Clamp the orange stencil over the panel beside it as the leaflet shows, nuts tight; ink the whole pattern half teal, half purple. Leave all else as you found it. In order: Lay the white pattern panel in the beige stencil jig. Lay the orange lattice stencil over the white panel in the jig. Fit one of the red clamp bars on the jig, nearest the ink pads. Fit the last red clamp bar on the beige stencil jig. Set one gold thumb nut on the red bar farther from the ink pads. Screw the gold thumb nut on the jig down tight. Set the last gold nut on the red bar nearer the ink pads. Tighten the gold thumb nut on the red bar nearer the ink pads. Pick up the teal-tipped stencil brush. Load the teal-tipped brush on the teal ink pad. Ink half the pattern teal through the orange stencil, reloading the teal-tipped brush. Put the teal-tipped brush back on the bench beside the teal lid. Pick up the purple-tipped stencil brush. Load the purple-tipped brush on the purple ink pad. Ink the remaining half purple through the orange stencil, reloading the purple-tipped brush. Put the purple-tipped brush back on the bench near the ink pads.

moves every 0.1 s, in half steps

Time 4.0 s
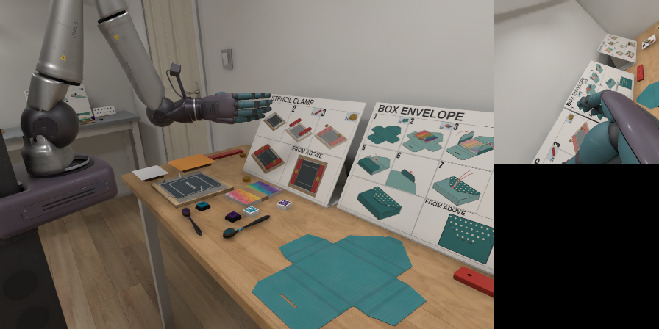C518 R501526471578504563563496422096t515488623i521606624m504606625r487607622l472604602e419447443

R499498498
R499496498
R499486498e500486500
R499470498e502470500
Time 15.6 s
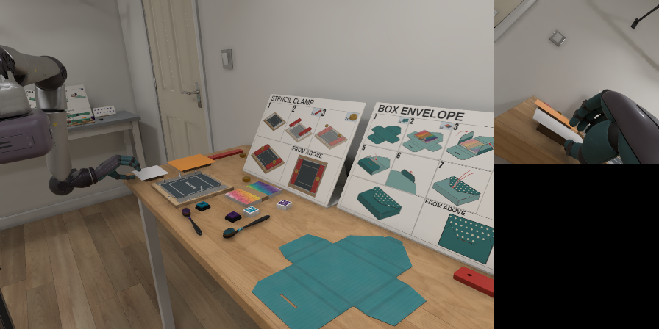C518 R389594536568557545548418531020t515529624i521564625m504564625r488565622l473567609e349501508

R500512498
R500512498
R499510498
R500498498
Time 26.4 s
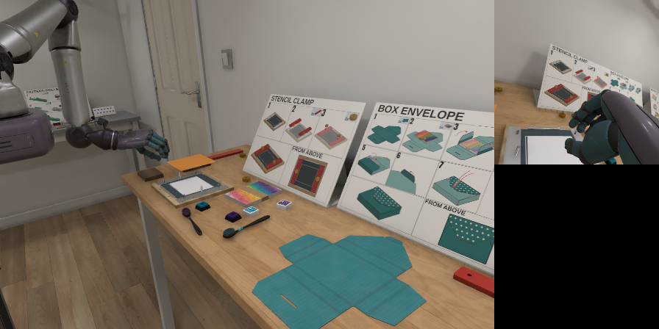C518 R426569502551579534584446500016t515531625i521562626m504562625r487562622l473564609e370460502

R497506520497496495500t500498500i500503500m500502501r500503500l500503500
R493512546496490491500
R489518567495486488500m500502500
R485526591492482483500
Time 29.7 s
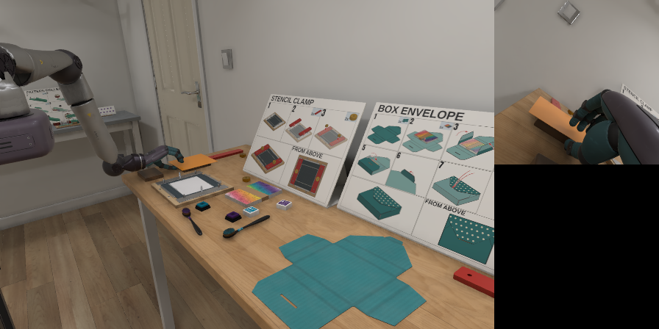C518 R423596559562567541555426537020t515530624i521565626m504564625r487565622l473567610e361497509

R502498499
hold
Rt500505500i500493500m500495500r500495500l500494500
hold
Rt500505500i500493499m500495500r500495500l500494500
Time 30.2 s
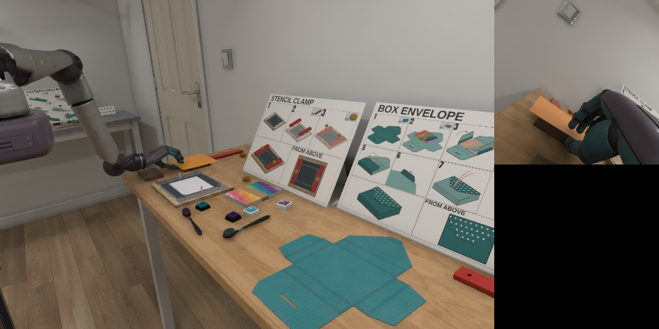C518 R423596559562567541555426537011t515533625i521559626m504560625r487561622l473562610e361497509

Rt500505500i500493499m500495500r500494500l500494500
Rt500505500i500494500m500495500r500495500l500494500
Rt499500500i500495500m500495500r500494500l500494500
Ri500494500m500495500r500494500l500494500
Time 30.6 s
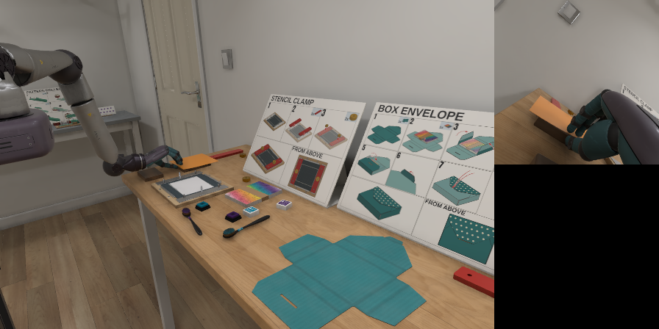C518 R423596559562567541555426537004t515535625i521553626m504554625r487554622l472555610e361497509

Rt500499499i500494499m500495500r500494500l500494500
Ri500495499m500495500r500494500
Rm500495500
Rt500506499i500498499m500500499
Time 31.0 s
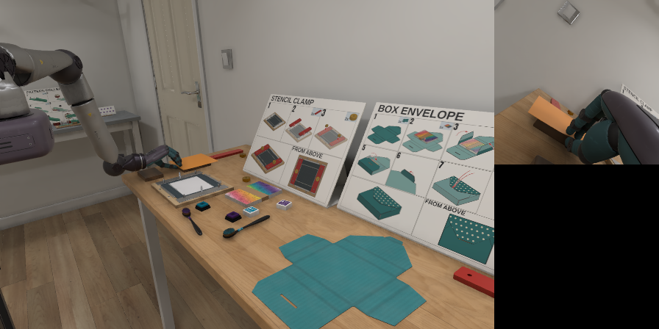C518 R423595559562567541555425537001t515533625i521549625m504550626r487548622l472550610e361497509

Rm500500499
hold
Rt500506499m500499500
R499498498
R499496498i499498500
R499490498t500506499m500499500
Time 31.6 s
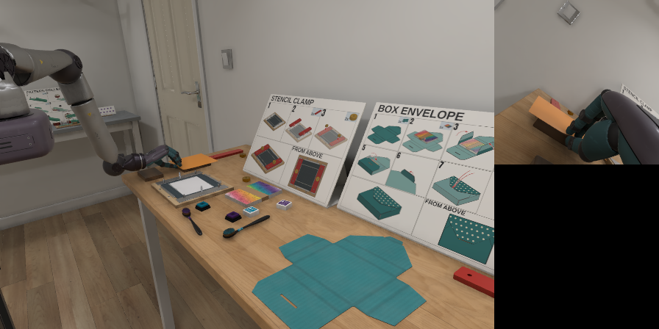C518 R423595559562567541555425537000t515535625i521549625m504550625r487548622l472549610e361497509

R497480495i500498499
R495462495
R494446492e484448498
R492428492e483432496
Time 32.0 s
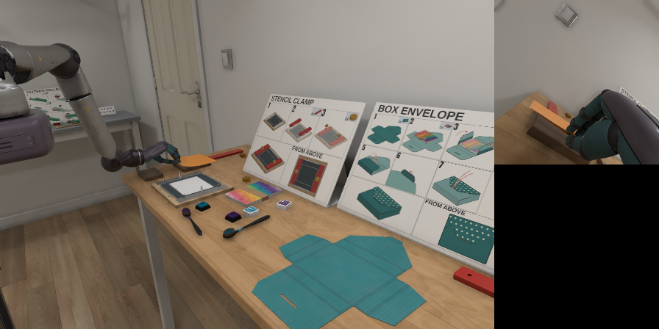C518 R422590558562567541555426537000t515537625i522550625m504550626r487548622l472549610e360491509

R490414489e484418492
R492408482e484412488
R498408468
R507418448502500499500
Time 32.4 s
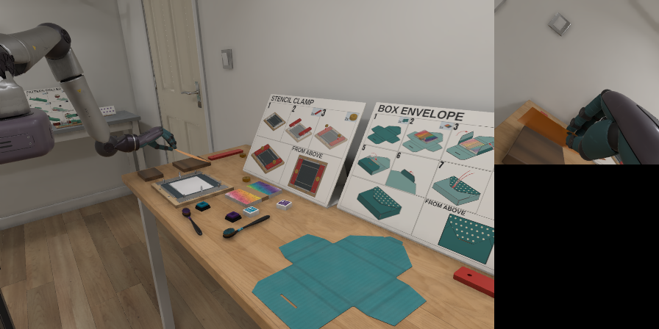C518 R421575556562567541555426537000t515537625i522549625m504550626r487548622l472549610e357476508

R519428424503500497500
R527444402503500495500
R529460386504502493500
R525476374504502493500
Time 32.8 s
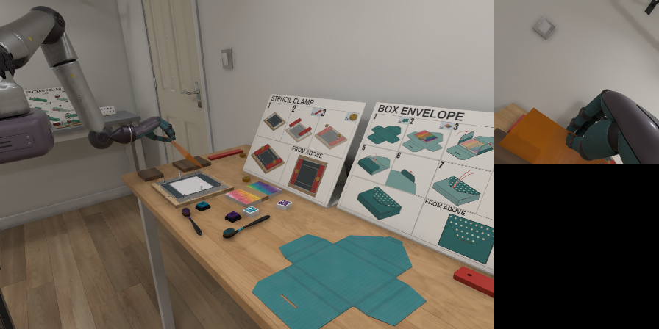C518 R425564540563565542554424536000t515537625i522549625m504550626r487548622l472549610e358467505

R523490368506500493500
R522500365506500493500
R520508365504500493500e510566517
R518512372504500493500m500499499
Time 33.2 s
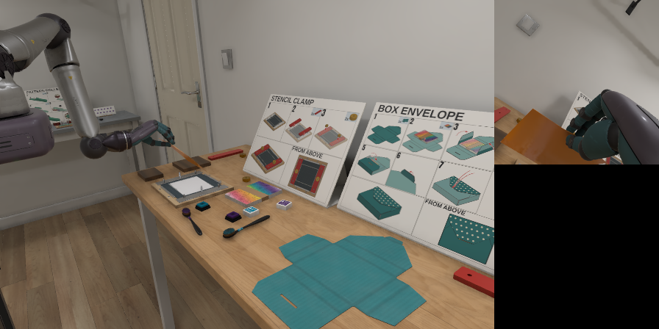C518 R429564518566561544551421534000t515537625i522549625m504550626r487548622l472549610e360474507

R516514380
R512514402503502495500
R510512428
R505508456
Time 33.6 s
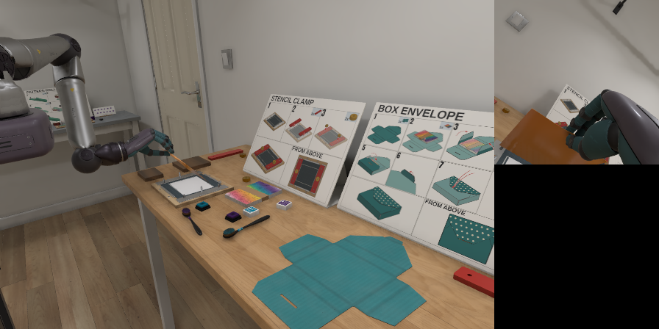C518 R432566500568558545548418532000t515537625i522549625m504550625r487548622l472549610e364487509

R502504476
R501500490
hold
hold
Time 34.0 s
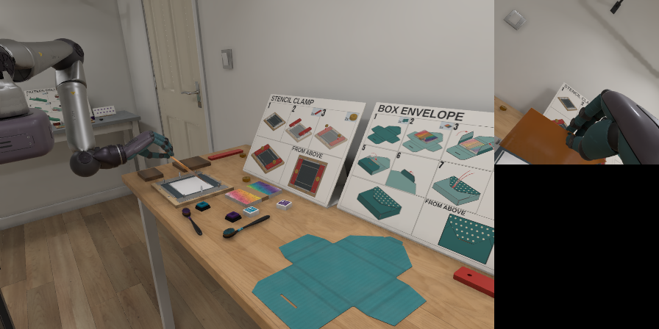C518 R432566497568558545548418532000t515537625i522549625m504550625r487548622l472549610e365489509

R506498501
R515498508502502500500
R527500515502506500500
R536502521502508500500
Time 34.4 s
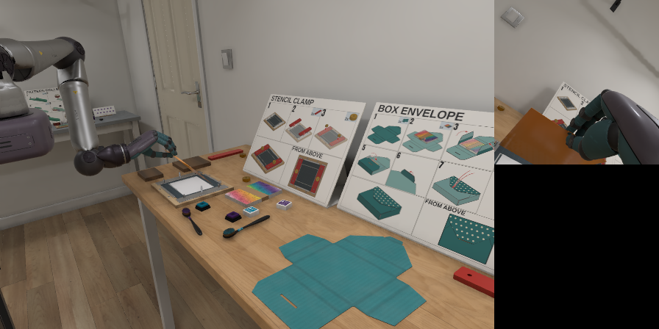C518 R435567499569557544549418530000t515537625i522549625m504550625r487548622l472549610e366488509

R534508519500508500500
R524516512500506498500
R504528501
R488536491
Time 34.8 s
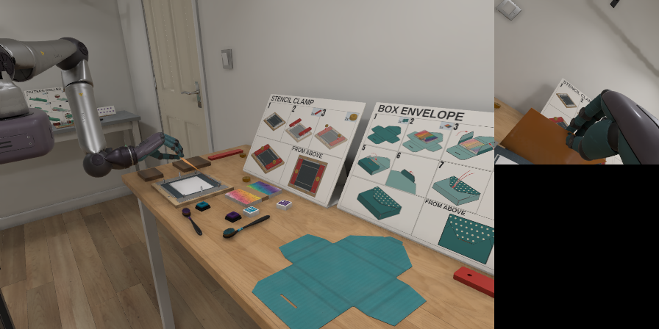C518 R439569502571557542549418529000t515537625i522549625m504550625r487548622l472549610e368489509

R479540484500500500500
R476540482
R476542482
R477544484500498500500
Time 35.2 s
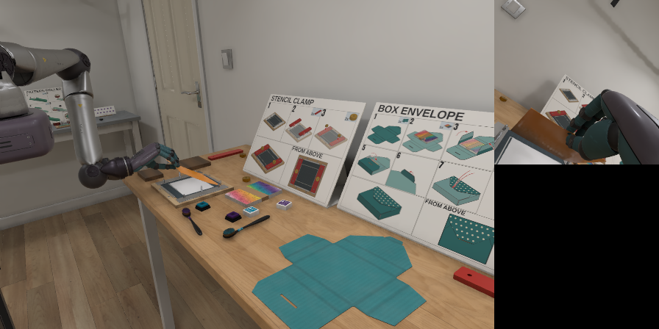C518 R435577499571557542549418529000t515537625i522549625m504550625r487548622l472549610e368497509

R481546485e490550498
R484544488
R486540488
R490536491
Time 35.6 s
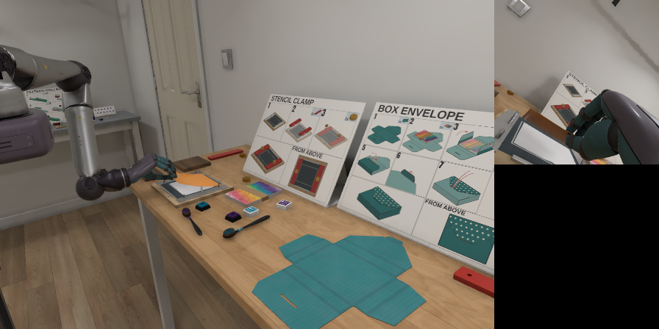C518 R432585497571557542549418529000t515537625i522549625m504550625r487548622l472549610e367505509

R492530492500498500500
R494526492
R493520494
R495516495
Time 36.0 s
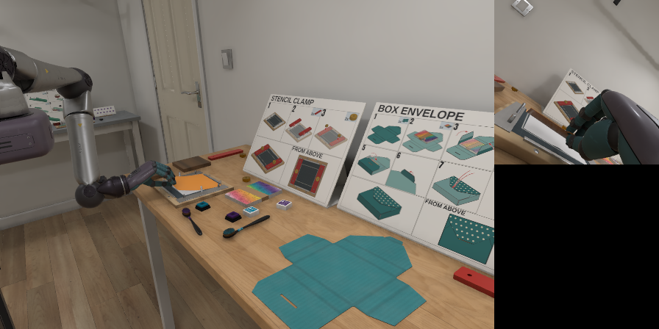C518 R431590496570557543549418530000t515537625i522550625m504550625r487548622l472549610e367510508

Rt500502499i499500500m500502500r500503500l500503500
Rt500498499i499507500m500508500r500511501l499511501
Rt500495499i500512500m500511500r499516501l499513501
Rt500495500i500512500r501511499l500508500
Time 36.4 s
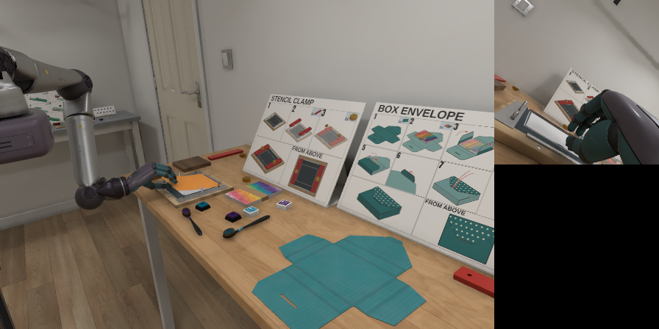C518 R431591496570557543549418530009t515534624i521557625m504558625r487560623l471560611e367511508

Ri500507500m500505500r501505499l501505499
Rl501503499
hold
hold
R497498495
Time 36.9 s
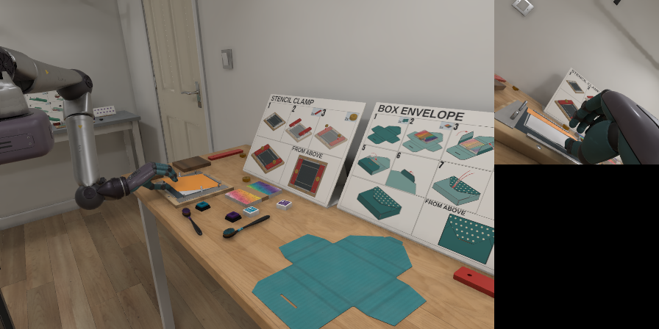C518 R431591496570557543549418530016t515531624i521562625m504561625r488562622l472564609e367511508

R491498494
R484498488e482504499
R479496484e471506499
R474492481e461506498
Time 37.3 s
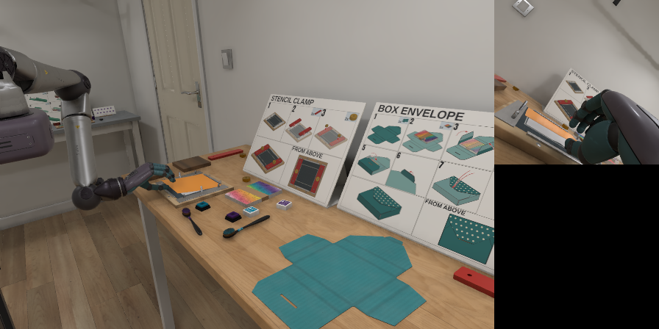C518 R429590495570557543549418530016t515531624i521562625m504561625r488562622l472564609e364512508

R474486481e461502498
R474472481e467486502
R477456484501502502500e464468503
R484444492504504509500e496438509
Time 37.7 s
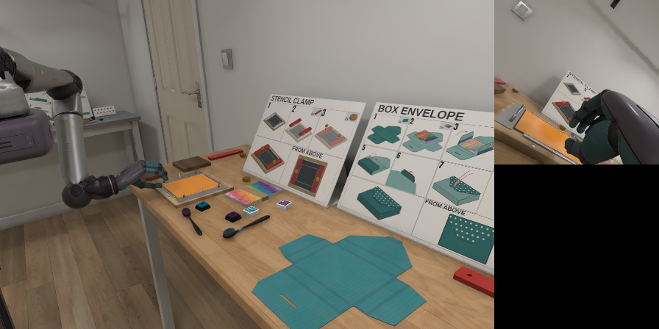C518 R424586492570557543549418530016t515531624i521562625m504561625r488562622l472564609e358510508

R491442504506508516500e522412512
R502448517510514525500e528390511
R510454527513520532500
R511458532514522536500
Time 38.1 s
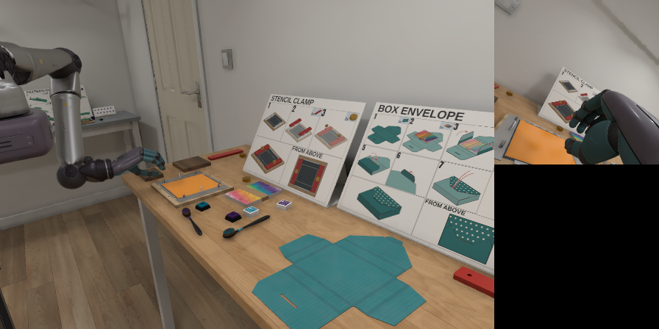C518 R424577494565564541562424521016t515531624i521562625m504561625r488562622l472564609e362493510

R513460532512524536500
R513462532512524536500
R513464530510524533500
R508470525508520527500
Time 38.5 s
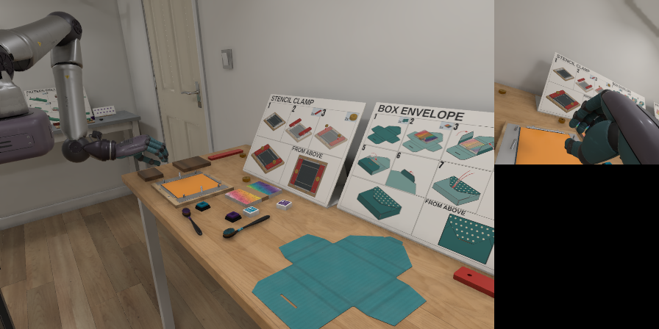C518 R425571500556575537579438506016t515531624i521562625m504561625r488562622l472564609e369469506

R506478516505514520500
R502488509501508511500
R501494502501504504500
hold
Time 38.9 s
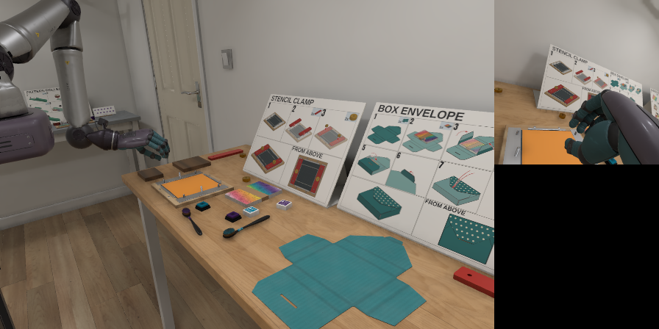C518 R426569503551579534584446500016t515531624i521562625m504561625r488562622l472564609e372460502

hold
hold
Rt500496501i500506502m500497498r500499499
Rt500483502i499521503m501486486r501490493l502495498
Rt500468501i496534501m502482468r502480475l506481487
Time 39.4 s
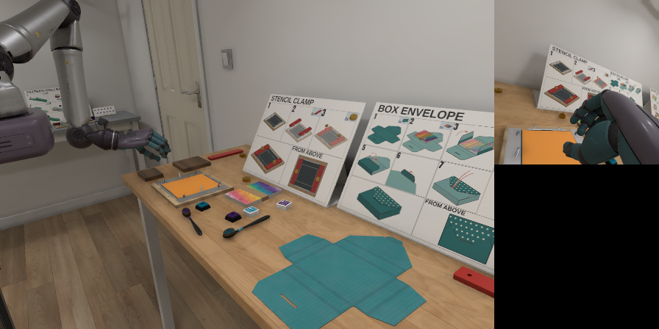C518 R426569503551579535584446499027t515521626i520576628m504552616r488556617l474561608e372460502

Rt500463498i495535497m502488459r502478456l508474467
Rt500472496i495523495m501497467r502488457l504482458
Rm500500482l500495468
Ri499504499m500500492l499502485
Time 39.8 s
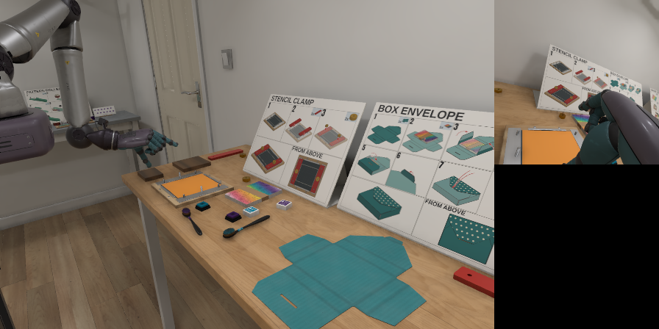C518 R426569503551579535584446499069t515489623i515602625m506544576r490538570l478539564e372460502

Rr500500497l501500496
Rr500502497l501500496
Rl500500497
Rr500501499l500500498
Rr500500499
R503498495
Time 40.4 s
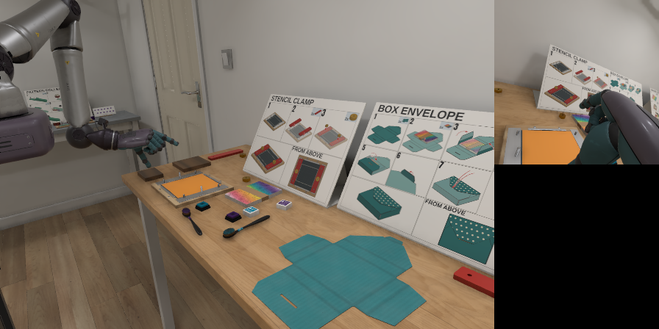C518 R426569503551579535584446499072t515488623i515606624m506544574r490540567l479539560e372460502

R515498489499498504500
R533498482498494508500t500515502i500485502
R561498470497488514500t500518502i500482502
R585496457498484518500t500516501i500485501
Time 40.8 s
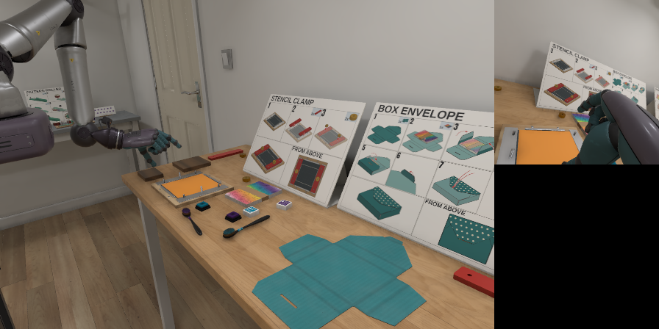C518 R431569500547581535586449503054t515499625i515593626m506544574r490540566l479539560e377459501

R606496446497480522500t500511500i500489500
R618496439498476526500t500512500i500489500
R623498436497474528500t500504500i500497500m500500499r500501499l500501499
R624498434497472528500t500502500i500499500m500500501r500501500l500501500
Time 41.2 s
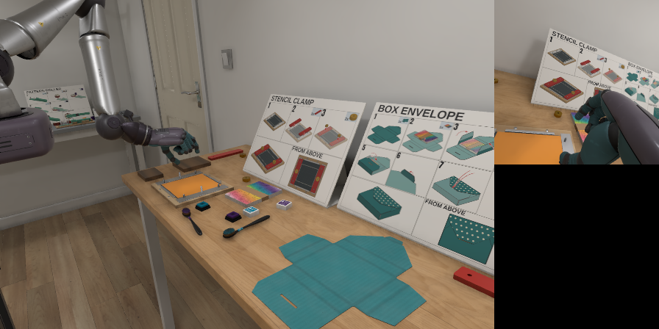C518 R450569492530587539591462515035t515513625i515580626m506544574r490540566l479539560e397454493

R624498434499472527500t500503500i500497500m500500501e622478409
R624496434499472527500t500503500i500496500e611484402
R624496434501472527500t500503500l500499500e603492400
R626496435502472525500t500502500i500497500m500500499r500500499l500500499e598502399
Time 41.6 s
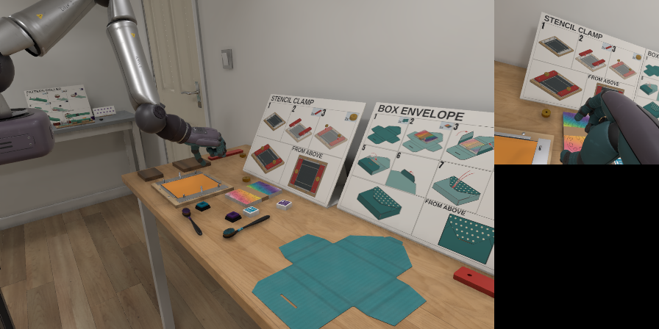C518 R472569481508590542593477530031t515515625i515578626m506544575r490541566l479539560e418451477

R626498435504472526500i500499500r500499500l500499500e592518404
R626500435504472526500e586536410
R621498436506472526500i500501500e580554419
R615500438506474524500m500500501
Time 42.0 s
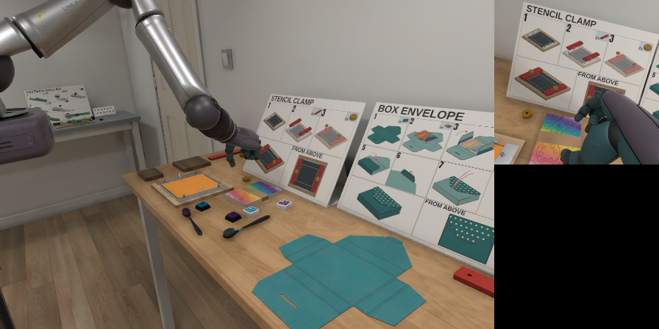C518 R494569470487589544589490545030t515516625i515577626m506544574r491540566l479539560e434456461

R604500446507478522500
R588500454506482518500
R564500469505486514500
R538500481
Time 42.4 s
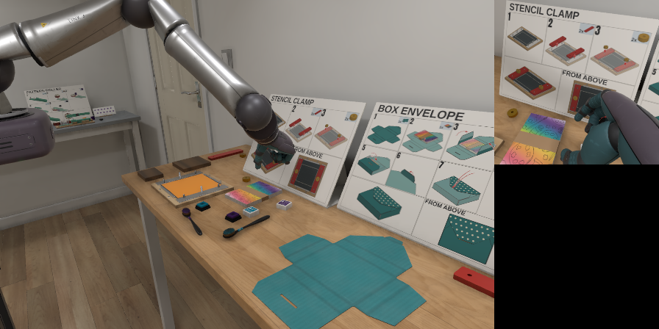C518 R510569462471585545583499555030t515516625i515578626m506544575r491540566l479539560e444469449

R517498492501496502500
hold
hold
hold
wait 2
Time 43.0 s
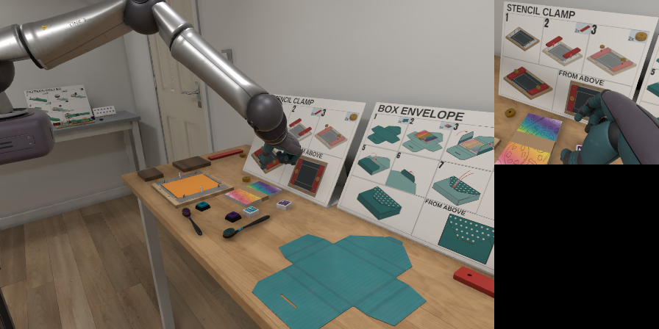C518 R512569461469584545582500557030t515516625i515578626m506544575r491540566l479539560e445471448

hold
R498498501
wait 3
B500499500
B500495500
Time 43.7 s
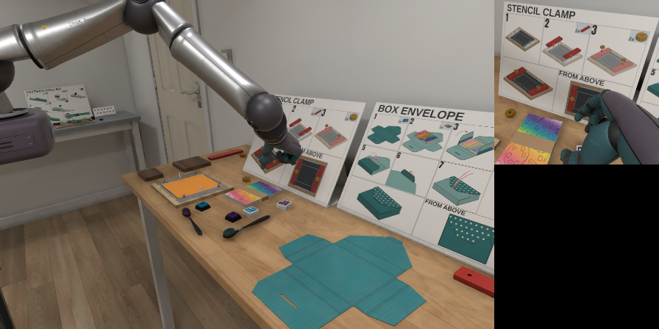C518 R512569461469584545582500557030t515516625i515578626m506544575r491540566l479539560e445471448

B501488500
B502479500
B502472500
B502465499
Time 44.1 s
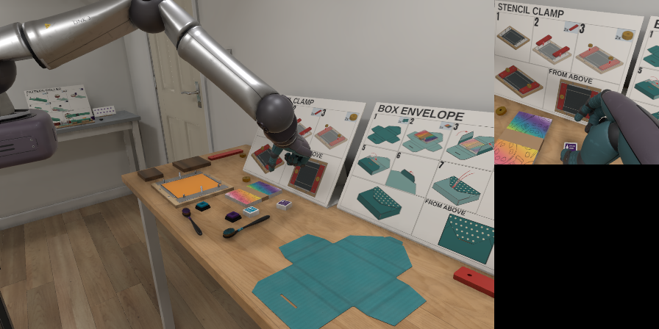C518 R518569454469584545582500557030t515516625i515578626m506544575r491540566l479539560e450471441

B502459499
B503454499
B504449500
B504443499
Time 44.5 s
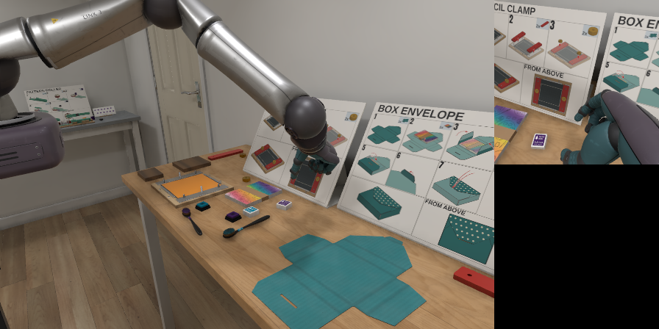C518 R531569437469584545582500557030t515516625i515578626m506544575r491540566l479539560e462471426

B504439499
B504436499
B504433499
B504430499
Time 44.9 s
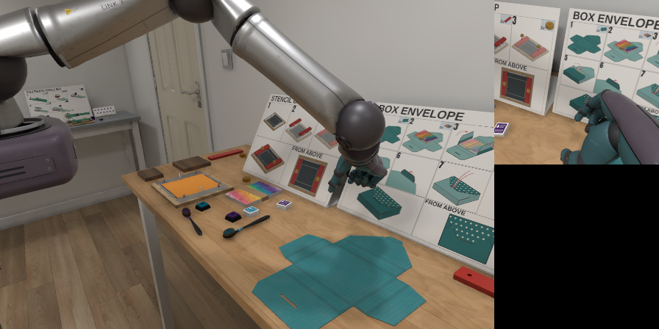C518 R549569413470584545583500556030t515516625i515578626m506544575r491540566l479539560e480471403

B505429499
B505429499
B505429499
B505430500
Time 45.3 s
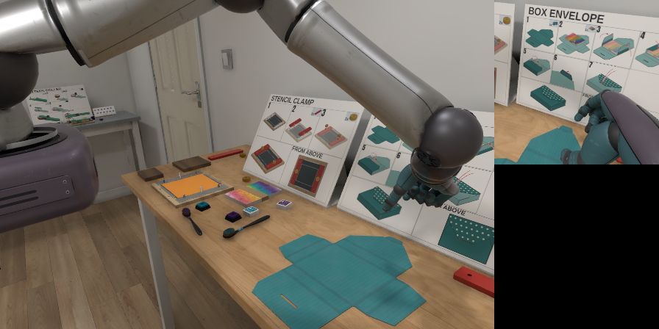C518 R568569388470584545583500556030t515516625i515578626m506544575r491540566l479539560e499471378

B504432500
B504435499
B504438499
B504442499
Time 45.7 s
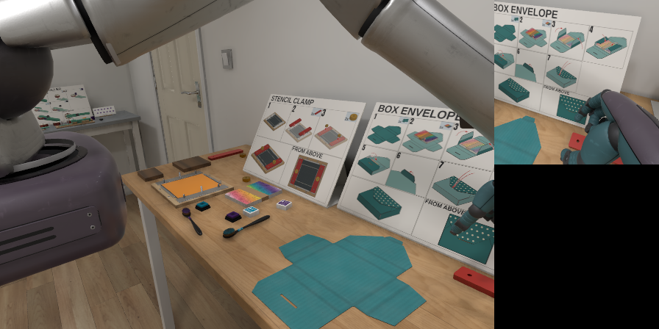C518 R586569365470584545583500556030t515516625i515578626m506544575r491540566l479539560e517471355

B503447499
B503452499
B503457500
B503463500
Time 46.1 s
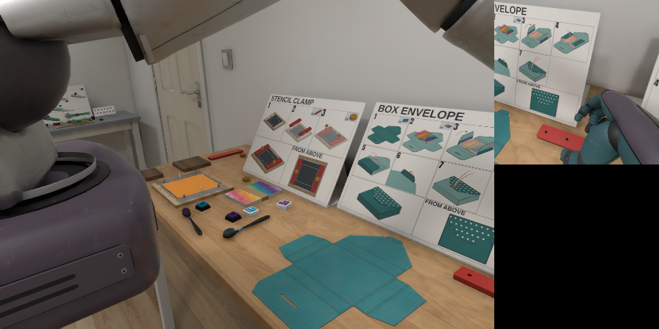C518 R598569348470584545583500556030t515516625i515578626m506544575r491540566l479539560e530471338

B502470500
B501478499
B501485500
B501492500
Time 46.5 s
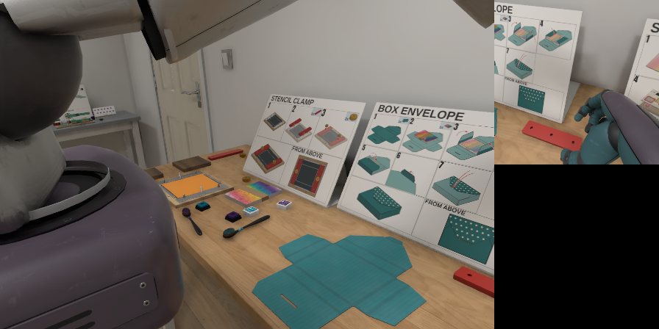C518 R604569341470584545583500556030t515516625i515578626m506544575r491540566l479539560e536471329

hold
hold
hold
hold
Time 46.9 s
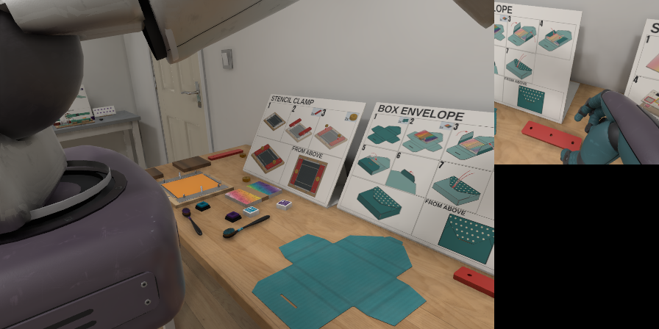C518 R604569341470584545583500556030t515516625i515578626m506544575r491540566l479539560e537471329

hold
R498506508
R498516518
R495534536
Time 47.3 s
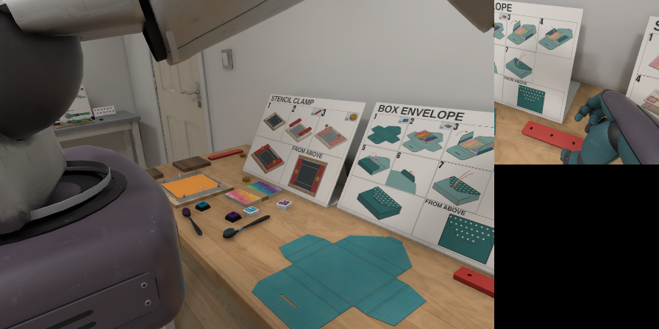C518 R604571343470584545583500556030t515516625i515578626m506544575r491540566l479539560e537472329

R496548550
R496556559
R496558559
R497546547
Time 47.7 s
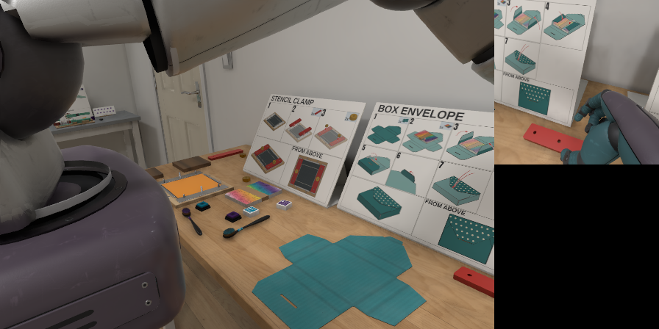C518 R603581353470584545583500556030t515516625i515578626m506544575r491540566l479539560e537478333

R496532534
R496516516
hold
hold
hold
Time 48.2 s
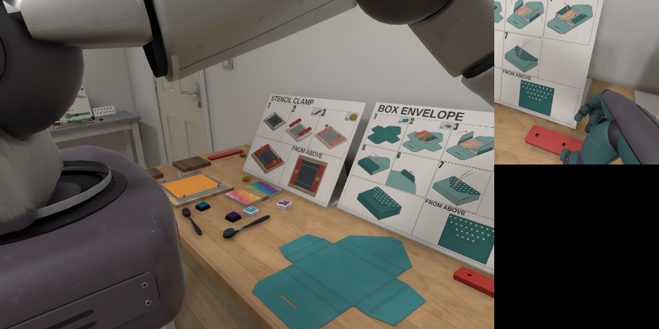C518 R603584356470584545583500556030t515516625i515578626m506544575r491540566l479539560e537481334

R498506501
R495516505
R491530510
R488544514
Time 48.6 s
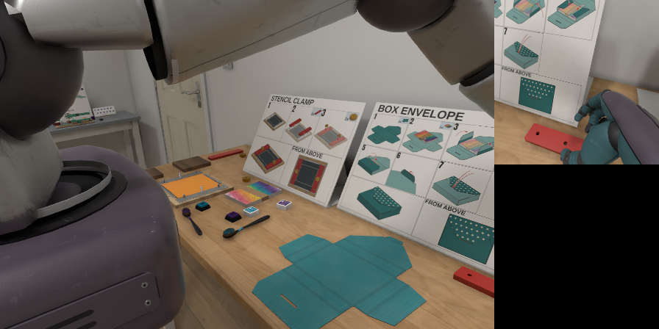C518 R602587357470584545583500556030t515516625i515578626m506544575r491540566l479539560e537483335

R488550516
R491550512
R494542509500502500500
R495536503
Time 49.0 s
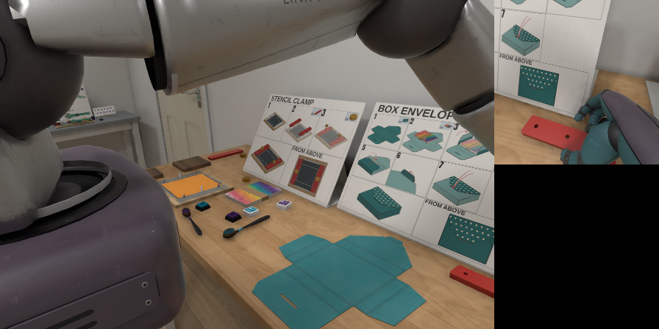C518 R601596359470584545583500555030t515516625i515578626m506544575r491540566l479539560e538489335

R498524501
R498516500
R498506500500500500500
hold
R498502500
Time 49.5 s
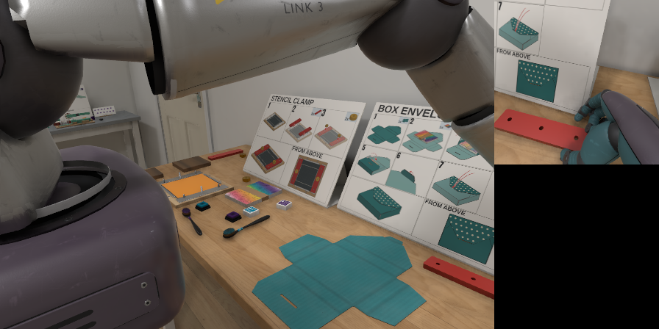C518 R601598359470584545583500555030t515516625i515578626m506544575r491540566l479539560e538492334

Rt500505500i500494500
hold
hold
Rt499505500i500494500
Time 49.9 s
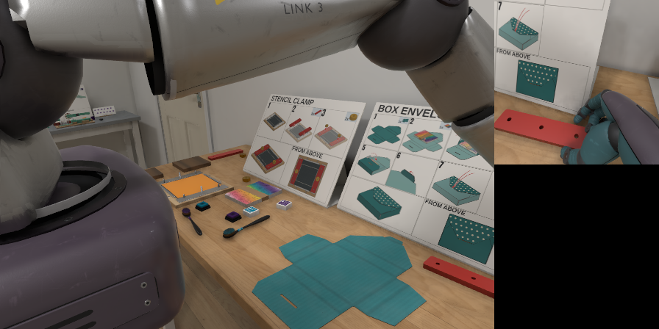C518 R601598359470584545583500555025t516519625i515573626m506544575r491540566l479539560e538492334

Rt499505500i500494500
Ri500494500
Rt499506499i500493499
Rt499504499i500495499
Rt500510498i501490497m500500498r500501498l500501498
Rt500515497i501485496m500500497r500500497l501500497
